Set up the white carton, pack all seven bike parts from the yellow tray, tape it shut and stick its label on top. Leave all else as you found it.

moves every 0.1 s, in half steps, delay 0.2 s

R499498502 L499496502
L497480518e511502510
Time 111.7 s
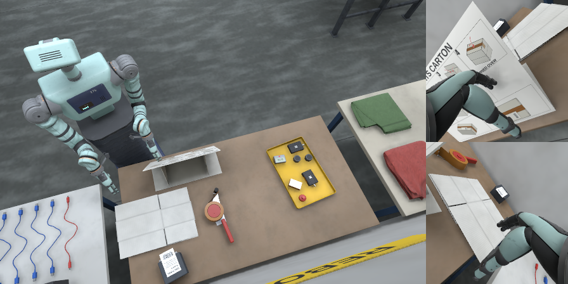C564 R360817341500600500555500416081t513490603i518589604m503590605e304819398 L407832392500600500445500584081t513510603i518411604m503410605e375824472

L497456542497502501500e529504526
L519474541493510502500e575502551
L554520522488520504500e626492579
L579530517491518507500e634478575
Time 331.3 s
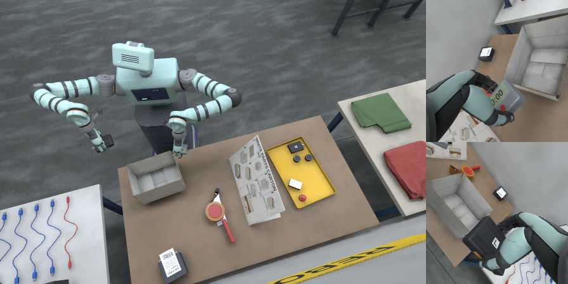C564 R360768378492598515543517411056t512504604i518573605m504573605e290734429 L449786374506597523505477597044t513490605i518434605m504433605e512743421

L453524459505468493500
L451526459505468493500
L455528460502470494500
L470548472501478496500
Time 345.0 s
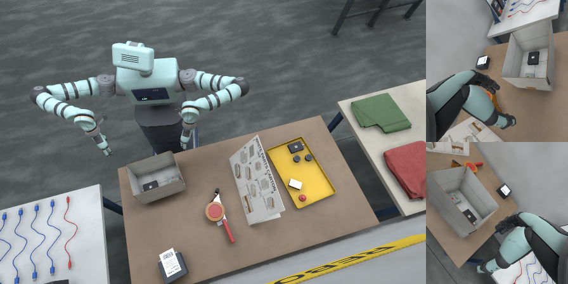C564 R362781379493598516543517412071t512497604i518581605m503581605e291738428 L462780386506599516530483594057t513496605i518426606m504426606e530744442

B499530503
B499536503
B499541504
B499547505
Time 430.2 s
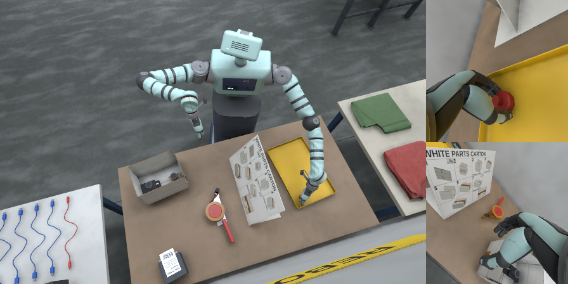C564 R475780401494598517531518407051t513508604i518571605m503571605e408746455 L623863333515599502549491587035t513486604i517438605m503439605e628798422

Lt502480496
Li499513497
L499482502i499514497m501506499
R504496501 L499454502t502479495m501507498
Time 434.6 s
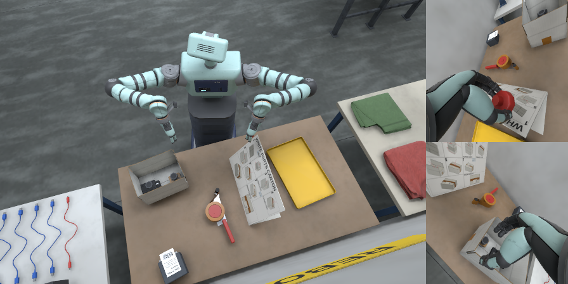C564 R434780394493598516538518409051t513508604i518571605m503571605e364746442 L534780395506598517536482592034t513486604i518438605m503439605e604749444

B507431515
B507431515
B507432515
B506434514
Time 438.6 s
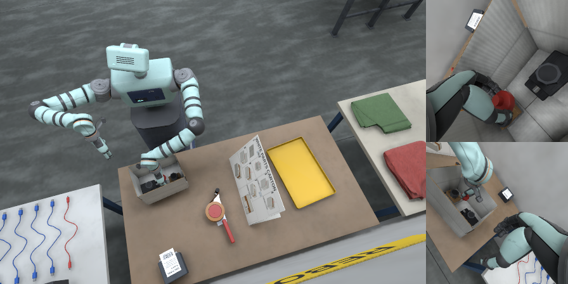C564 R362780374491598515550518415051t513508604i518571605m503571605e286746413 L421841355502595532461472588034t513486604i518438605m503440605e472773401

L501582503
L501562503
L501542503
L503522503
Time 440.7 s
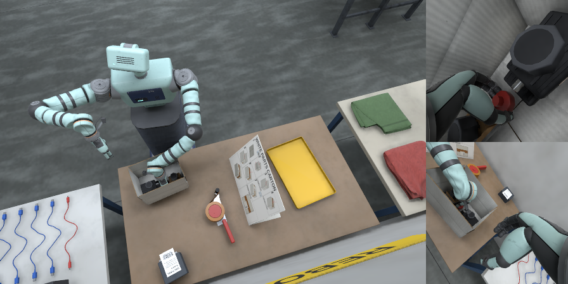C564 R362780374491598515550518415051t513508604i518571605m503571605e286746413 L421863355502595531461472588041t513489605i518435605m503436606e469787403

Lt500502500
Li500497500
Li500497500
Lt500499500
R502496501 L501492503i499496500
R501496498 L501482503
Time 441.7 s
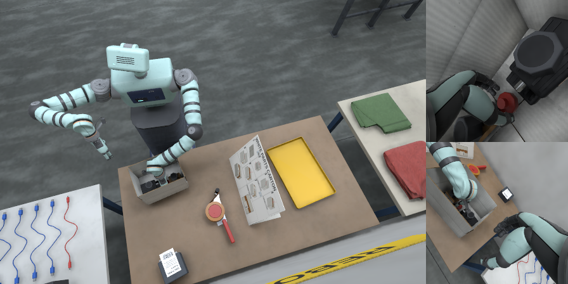C564 R362780373491598515550518415051t513508604i518571605m503571605e286746413 L421859355502595531461472588050t513492605i517428605m503430606e470784402

L501420503
L504406501
L502396501
L501394503
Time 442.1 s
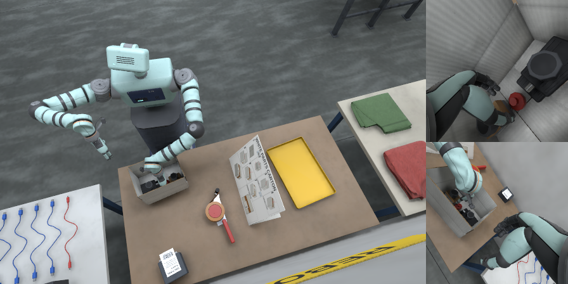C564 R362780373491598515550518415051t513508604i518571605m503571605e286746413 L421844355502595531461472588049t513491605i517430605m503430606e473773402

L501394503
L501394503
L501396503
L503396503
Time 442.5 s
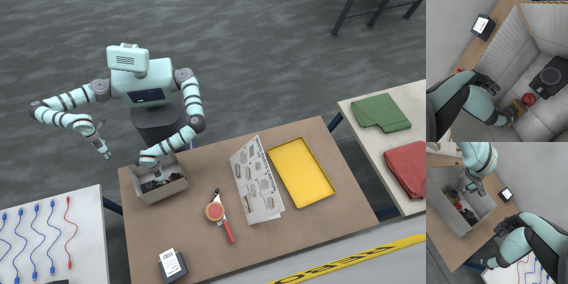C564 R362780373491598515550518415051t513508604i518571605m503571605e286746413 L421821355502595531461472588049t513491605i517430605m503430606e474759402

L516406514499506502500
L541426534497516503500
L563444549496526505500
L575456558495532507500
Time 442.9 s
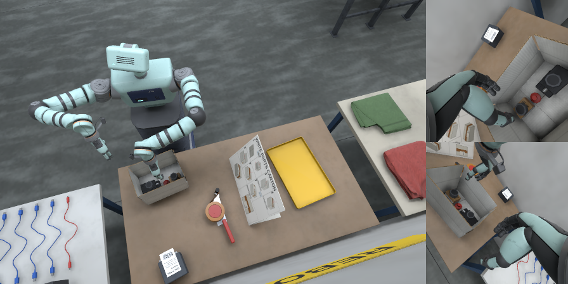C564 R362780373491598515550518415051t513508604i518571605m503571605e286746413 L423800357502595530464473589049t513491605i517430605m503430606e480747407

L579462563495534507500
L579464563495534507500
L577464563495534507500
L577464563495534507500e587516581
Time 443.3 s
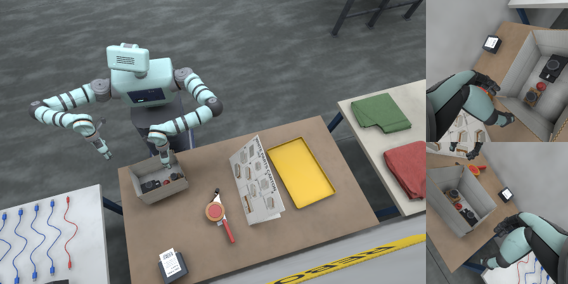C564 R362780373491598515550518415051t513508604i518571605m503571605e286746413 L437791368504597525485476596049t513491605i517430605m503430606e498745416

L577464563495534507500e580518589
L577464563495534507500
L561472548497526503500
L528488523
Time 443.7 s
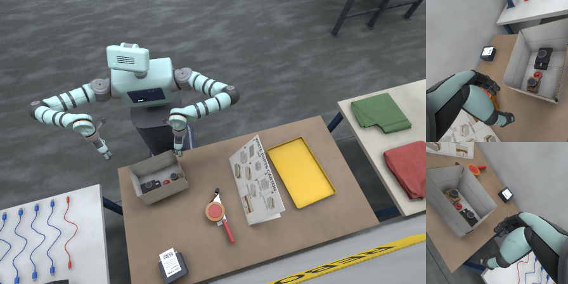C564 R362780373491598515550518415051t513508604i518571605m503571605e286746413 L454784381504598519512481597049t513491605i517430605m503430606e518748435

L504496506502502501500
hold
L498498499
hold
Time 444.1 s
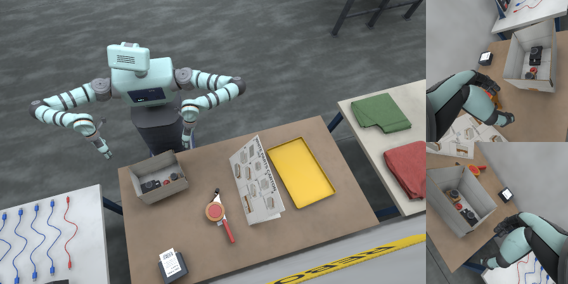C564 R362780373491598515550518415051t513508604i518571605m503571605e286746413 L462780388504599517523483596049t513491605i517430605m503430606e524748446

R502496505
hold
R503498503
hold
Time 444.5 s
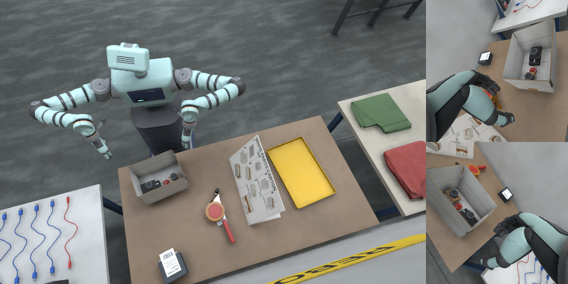C564 R363780373491598515550518415051t513508604i518571605m503571605e286746413 L462780387504598517523483596049t513491605i517430605m503430606e524748446

hold
hold
R499496502
Lt500505500i500493499m500497499
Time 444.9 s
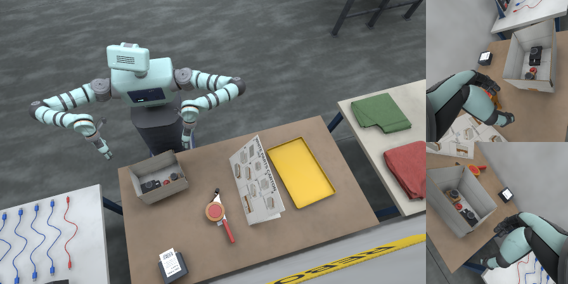C564 R363780373491598515550518415051t513508604i518571605m503571605e286746412 L462780387504598517523482596049t513491605i517430605m503430606e524748446

Lt500518499i500480496m500486498
Lt500531492i500469490m500475494
Lt498531487i500471488m500468489
Lt499523486i500478488m500472487
Lt500512490
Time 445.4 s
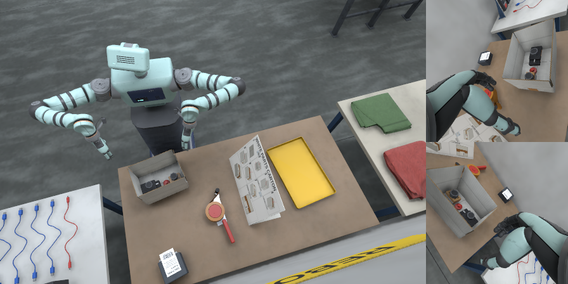C564 R363780373491598515550518415051t513508604i518571605m503571605e286746412 L462780387504598517523482596081t513519599i517401597m503407600e524748446

hold
hold
hold
Rt508505501i501509499m500504501 Lt500501499
Rt532523496i504527494m500520501
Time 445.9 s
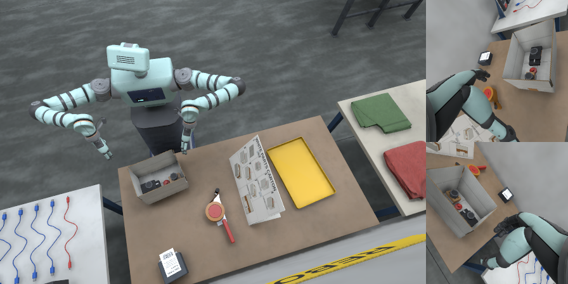C564 R363780373491598515550518415051t513508604i518571605m503571605e286746412 L462780387504598517523482596081t513531590i517390590m503390591e524748446

Rt544544483i508539484m501542493
Rt534558469i509537479m501548483
Rt516545473i507527478m501538478
Rt502526483m501521482
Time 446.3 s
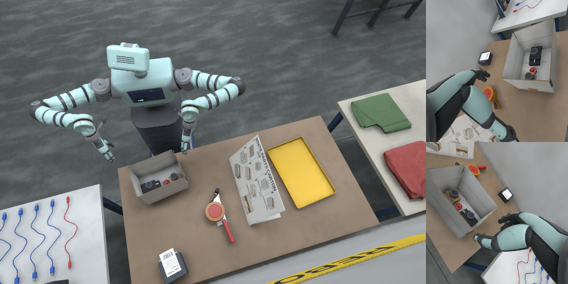C564 R363780373491598515550518415051t557546592i525608592m504610601e286746412 L462780387504598517523482596081t512531589i517390590m503390591e524748446

Rt500509493m501510489
Rt497505498m500504495
R498500499501498498500t498503498 L498500499497502501500
R494514487501484496500 L488516487489512507500
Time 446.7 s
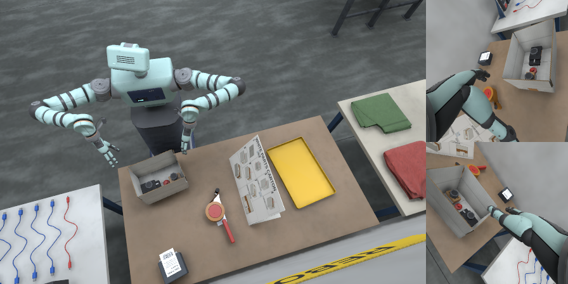C564 R363780373491598515550518415044t560571574i528623578m505631583e286746412 L462780387504598517523482596081t512531589i517390590m503390591e524748446

R493528474500470494500 L478532473483522511500
R491536467501464492500 L475538465480526514500
R489538466503464492500 L473540464477528515500
R491536467503464492500 L474542467475528514500
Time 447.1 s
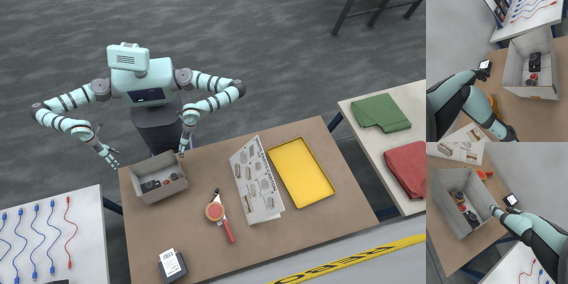C564 R362786368492599515566516426041t558574573i528623578m505632582e285752412 L458787381499600506537495593081t512531589i517390590m503390591e525755445

R491536467503464492500 L474540467477526515500
R490536469502464494500 L474540467477526515500
R490536469500464494500 L475540465477526515500
R491536467501464492500 L475540465477528515500
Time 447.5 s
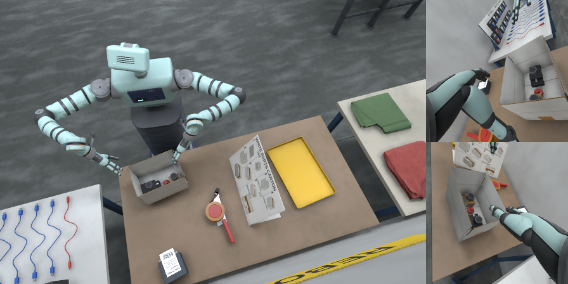C564 R359795360493599516584514448041t558573573i528623578m505632582e285760409 L451796372487599490555515582081t512531589i517390590m503390591e526768443

R491536467503464492500 L474542467477528515500
R491536467502462494500 L476544468478526513500
R491536467500462494500 L481548472479524511500
R490536469500464494500 L487566482486514508500
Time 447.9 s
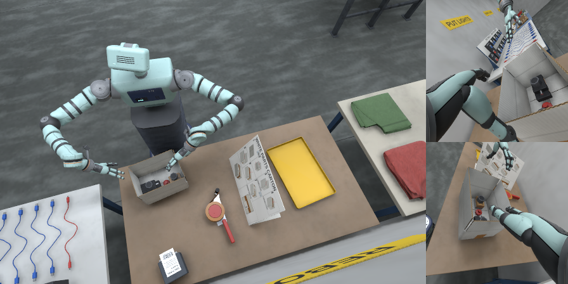C564 R358802353495599516595510471041t558573573i528623578m505632582e288767405 L446805365475595479567532567081t512531589i517390590m503390591e524779441

R490534469502464494500 L493576495
R491534467502464494500 L497548503
R493536467502464494500 L499514504
R492538469502466494500 L501498503
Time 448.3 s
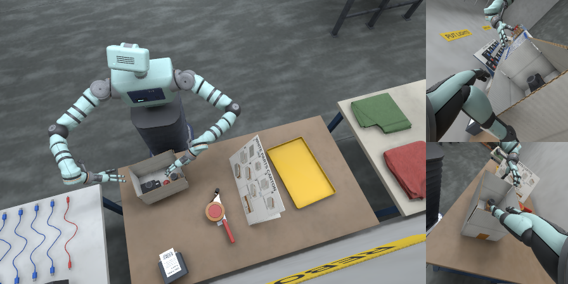C564 R355812344496599517600504503041t558573573i528623578m505632582e299776397 L443820361468591474571541558081t512531589i517390590m503390591e521793441

R493544474500470494500
R495562485499482497500
R498574495
R499546502499498502500
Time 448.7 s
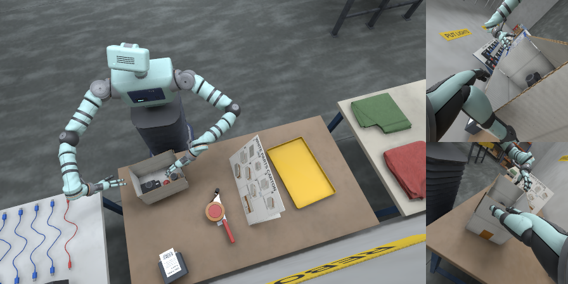C564 R354824338497598517597499524041t558573573i528623578m505632582e311782391 L444820361469591474571540558081t512531589i517390590m503390591e521793441

R499512504
hold
R501496503
L499498502
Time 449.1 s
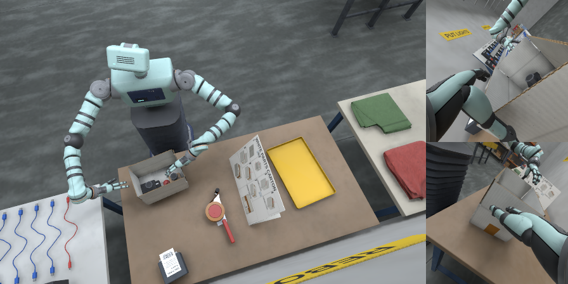C564 R354830338496598517597500525041t558573573i528623578m505632582e312785391 L443820361469591474571540558081t512531589i517390590m503390591e521793441

hold
R499496502 L497498501
R500496500
hold
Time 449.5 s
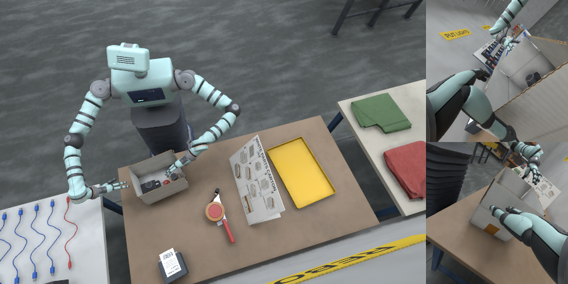C564 R354830338496598517597500525041t558573573i528623578m505632582e312785391 L443820361469591474571540558081t512531589i517390590m503390591e521793441

hold
hold
R522488515500502500500
R547480524499502502500 L496496500
R556482527498500506500 L477488492
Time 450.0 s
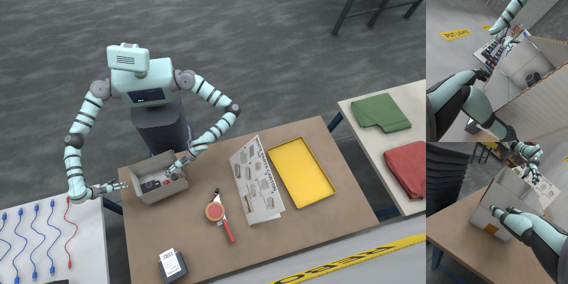C564 R355830338496598517597500525041t558573573i528623578m505632582e312785391 L443820361469591474571540558081t512531589i517390590m503390591e521794441

R556488527497500509500 L459482483500502500500
R556500527497500514500 L450488479
R556512527496500516500 L450500479501500498500
R552524526496500518500m500501499 L452510480504500495500t501500500
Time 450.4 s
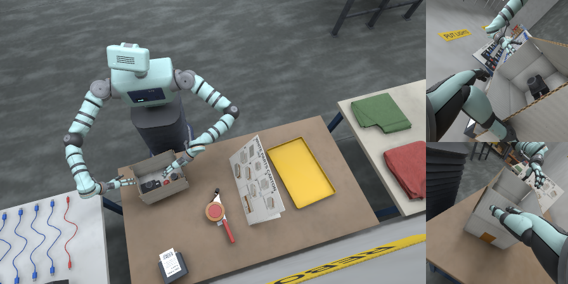C564 R367827343490598515597506524041t558573573i528623578m504631583e313784390 L437818358469592475571540557081t512531589i517390590m503390591e516794434

R544534520497500520500 L451520482505500491500
R531542514496500518500 L455530483507500488500
R520542510496498516500e526508493 L461538484509498486500
R510526508498498512500 L467544486513498483500
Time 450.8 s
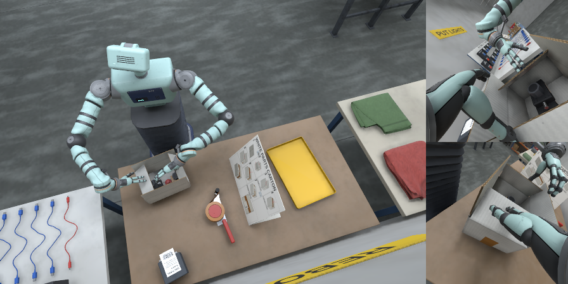C564 R377833347477597513595519523042t558573573i528623578m506632582e318786389 L427822353473594478573534559081t512531589i517390590m503390591e508796425

R502510505m498500500 L474548490515500482500
L481552493516500480500t502499501
L487552495517498478500
Rm498499502 L492548497514498480500
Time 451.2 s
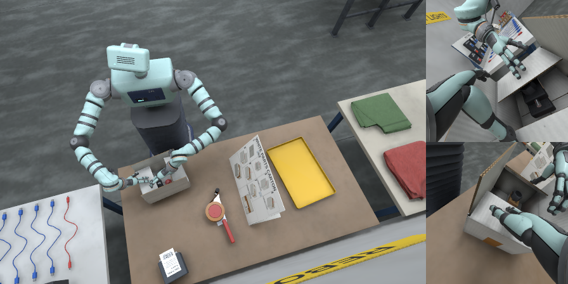C564 R379838348472595511594525523042t558573573i528623578m506633580e319786388 L421831351484598487576521561081t512532588i517390590m503390591e501796419

R497492501 L496538500513500483500
R499454502m499498502 L499522502
R497412503m499498502 L499506502501500498500t502500501
R487398519499504502500m501500500
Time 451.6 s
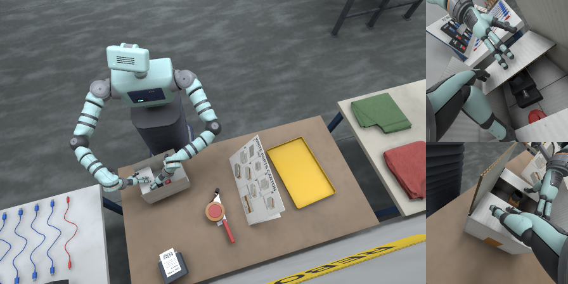C564 R378836348472595511594525524042t558573573i528623578m504632581e319784388 L420842350500600500578500562081t512531589i517390590m503389590e492795413

R473404537497510501500
R459418553495516502500 Lm500501502
R453432570495518502500
R467456588496518500500
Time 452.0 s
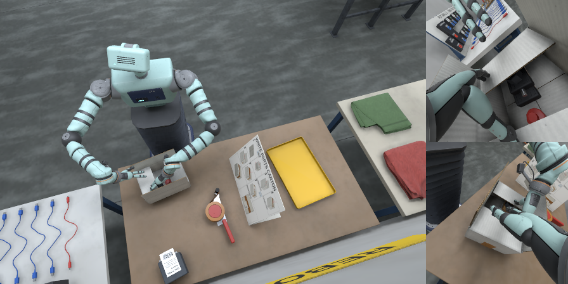C564 R375816354471595510595527518042t558573573i528623578m505632582e308772391 L420842350500600500578500562081t513531589i517390590m503389590e492795413

R491480599497518501500 L501502503m501501501
R513500603497516501500
R528518598497514501500 Lt502499500
R526544574499510502500
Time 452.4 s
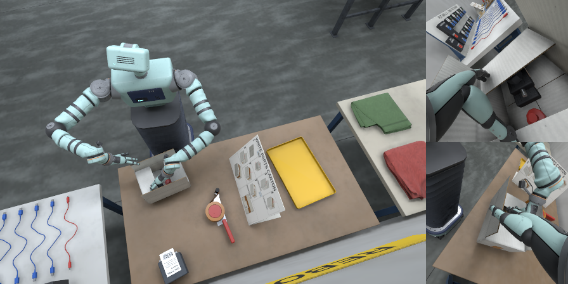C564 R369808373471595509596528504042t558573573i528623578m505632582e295767399 L420842350500600500578500562081t512531589i517390590m503389591e492795413

R521558542500506500500
R520538497 Lt503499500
R524512460 Lm501502502
R525506445
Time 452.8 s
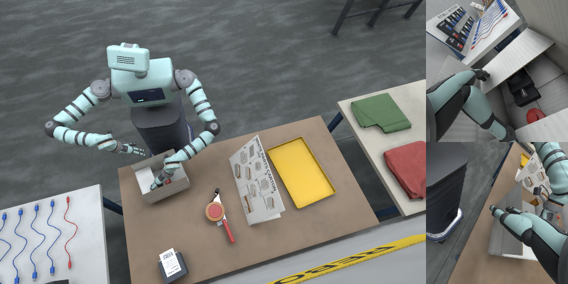C564 R375818386471595509596529497042t558573573i528623578m505632582e295771399 L420842350500600500578500562081t512531588i517390590m503389590e492795413

R525510443
R525522445 Lt503499501
R523534449m496502498 L501496503m502502501
R518546458m494502498 L502468501
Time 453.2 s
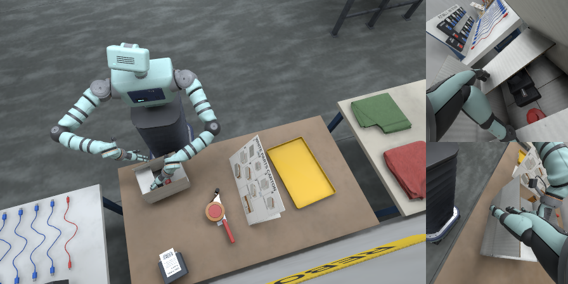C564 R380820374472595510596529498041t558573573i528623578m511630584e303775394 L420842350500600500578500562081t514531588i517390590m503389591e492795413

R514556469m492502498 L502436501496502499500
R509554482m491500501 L499414502491508495500t498500501m500500499
R505546493m491498503 L503410503486512491500t497501500m499499499
R501528498m491497504 L513418494485514490500
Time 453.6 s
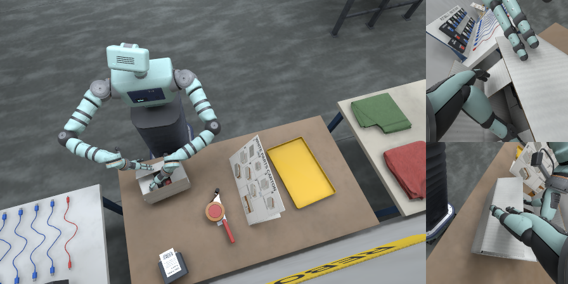C564 R384831366473596510596527498043t558573573i528623578m510634578e308782392 L420833350501600498579500561081t516531589i517390590m505391592e494788412

R499510502m491496505 L527430480485514490500
R499504502m491495506 L546458464488512491500
R499502502500502504500m492495507 L562488448490510492500
Rm493494508 L568502442491508495500
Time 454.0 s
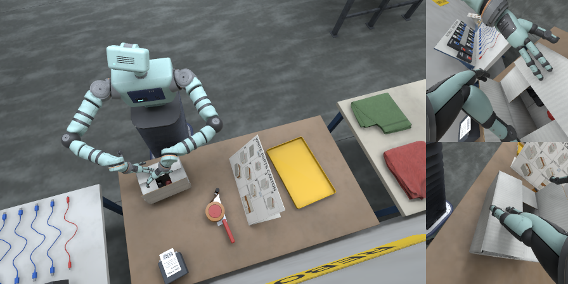C564 R384835365473596509596527498043t558573573i528623578m505635578e309784392 L424816346508599486585501553081t513531589i517390590m504390591e496780411

R498502499m493494508 L564512447491508495500
Rm493493508 L542534467
Rm494493508 L518552492
Rm494493508 L497530520498500499500
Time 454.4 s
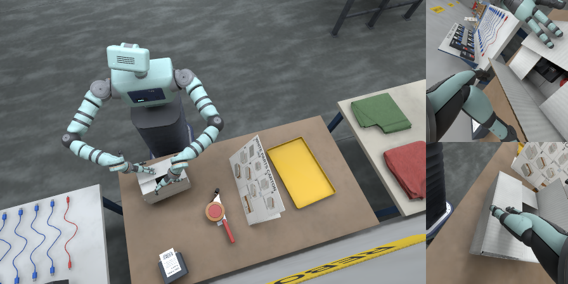C564 R385835365473596509596527498042t558573573i528623578m504634579e309784392 L438819334511597479588500547081t513531589i517390590m504390591e496783412

L482500542500500500500
Rm494493508 L476492553504500501500
L475500555508500503500t499500500
Rm495494507 L477510551509500505500t501500500
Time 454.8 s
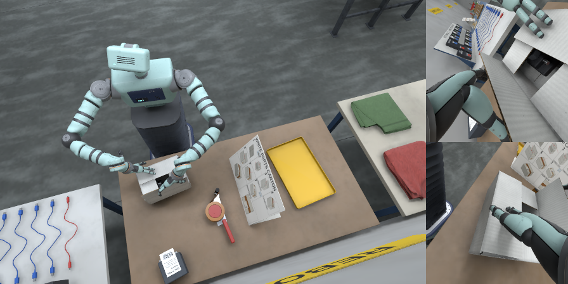C564 R385835365473596510596527498042t558573573i528623578m504633581e309784392 L437824340511597479588500547081t512531589i517390590m504390591e500786415

Rm495496505 L478520547509500505500
Rm495497504 L481528544509500503500t503500500i503500500
L484536539509500503500t505500500
Rm496498503 L486544531509500505500t506500500i504501501
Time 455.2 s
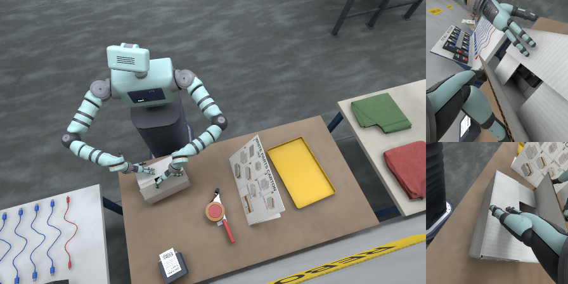C564 R385835365473596510596528498041t558573573i528623578m504630584e309784392 L432827350508599485588500547081t509531589i515389589m504390591e502788417

L489550524509500505500t506500500i505502501
Rm496498502 L494546515508500503500
Rm496499501 L497538508506500502500t504500500
L499524504t504500500i502502502
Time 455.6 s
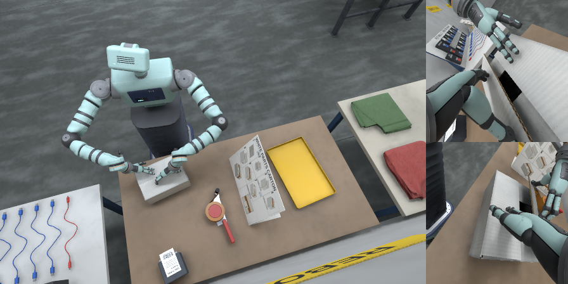C564 R385835365473596510596528497041t558573573i528623578m504630585e309784392 L429836356505600491588500547081t512531588i518389589m504390591e502793419

Rm496500500 Li501502502
Rm497500499
Rm497500499 Li500502502
R497496501m497500499 L500498500t501500501
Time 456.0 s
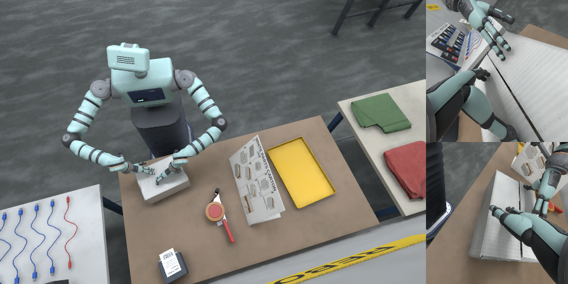C564 R384836365473596510596528497041t558573573i528623578m504630584e309784392 L429840357503600493588500547081t515532588i519390589m503389590e502795419

R499470502m497501498 L502472501
R499442502m497501497 L501442503t500500501i499502501m500501501
R499428502m497502496 L499428502
R499422502m498502495 L499422502t500499500
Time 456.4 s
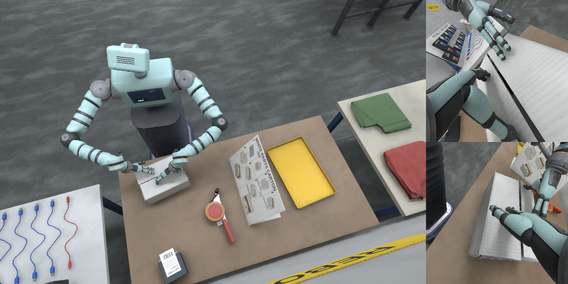C564 R384829365472596510596528497040t558573573i528623578m504629585e309780391 L429834357504600493588500547081t514532589i519390590m504390591e503791419

R499420504m499502494 L499420502t499499500m500499500
R499424504m501503496 L499424502t499500500i500499499
R499452502m503501498 L499452502t499500500
hold
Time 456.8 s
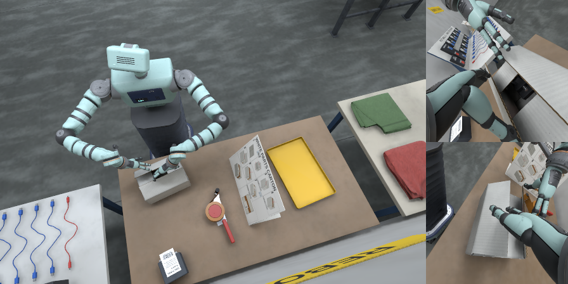C564 R384813365472595510596529497041t558573573i528623578m502631582e309770391 L429818357504600493588500547081t514531589i518391591m504389591e504781417

hold
hold
hold
hold
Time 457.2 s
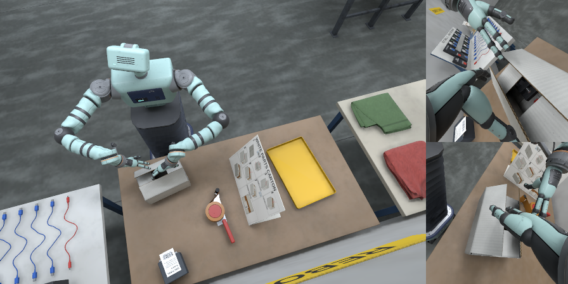C564 R384811365471595510596529497041t558573573i528623578m505632582e309769391 L429816357504600493588500547081t513531589i518391590m504389591e504780417

L500496504
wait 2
R501496503 L501496503
R500484504e504488501 L501484503e497488501
R500466504498500499500e504468506 L500466504e493468506
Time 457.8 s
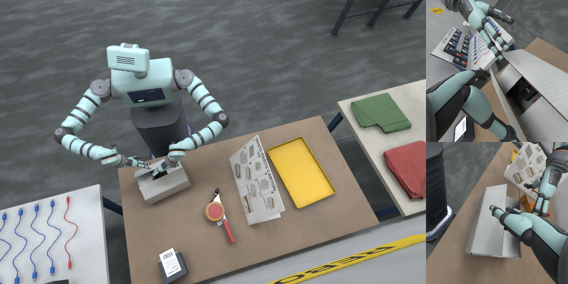C564 R384811365471595510596529497041t558573573i528623578m505632582e309769391 L429816357504600493588500547081t513531589i518391590m504389591e504780417

R499452504e507454511 L498450506e490456509
R498448506e509452510 L498446506e488454508
R500452504e510456508 L499452504e489458507
R500460500e511462506 L500462500e489464507
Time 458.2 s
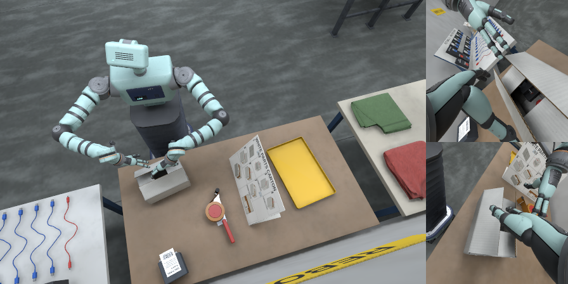C564 R384803365472595509596529496041t558573573i528623578m505632582e309759393 L429807357504600493588500547081t513531589i518391590m504389591e503771418

R501474498e511470506 L501476498e489472507
R501492498502500501500 L501490498
hold
L501500503
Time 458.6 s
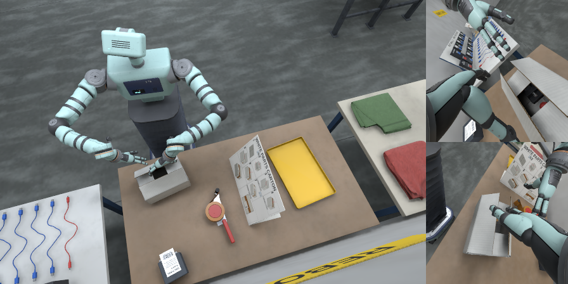C564 R384795365471595510596529497041t558573573i528623578m505632582e311752394 L429800357504600493588500547081t513531589i518391590m504389591e501764420

hold
hold
hold
B499502496
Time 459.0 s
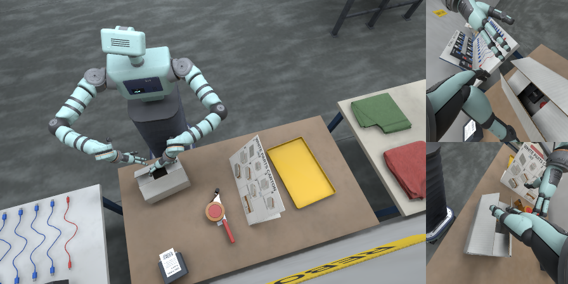C564 R384796365471595510596529497041t558573573i528623578m505632582e311753394 L429801357504600493588500547081t513531589i518391590m504389591e501765420

B498506488
B497510478
B496513470
B494517462
